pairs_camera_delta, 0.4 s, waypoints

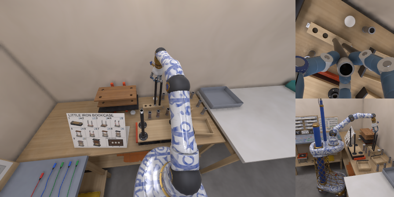R 75 -160 847, -3 50 86, 100 -6 7, 15, tips 0 -17 145, 12 8 145, -13 8 145. Base. Head -6 46. Camera 1609, 0 -70 -72

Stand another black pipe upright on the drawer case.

position x=-5 y=-31 z=-81 rotation rx=+1.6 ry=-3.6 rz=-4.3 grip=+11 thumb thumb_x=+0 thumb_y=+30 thumb_z=-20 index index_x=-33 index_y=-21 index_z=-30 middle middle_x=+35 middle_y=-22 middle_z=-31 | base forward=+0 left=+0 turn_left=+0.0
